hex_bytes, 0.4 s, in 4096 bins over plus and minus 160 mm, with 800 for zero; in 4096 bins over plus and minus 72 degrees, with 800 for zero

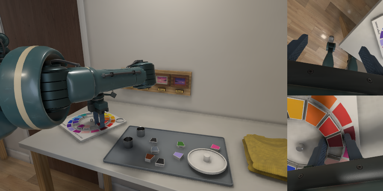R -224 420 828, 0 100 1, 70 0 -71, 39. L -614 229 836, 0 100 0, 100 0 3, 110. Base. Camera 450, -1 32 95, 100 2 0

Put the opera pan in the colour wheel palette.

81082570E800800800A46800800800800800800000800800800
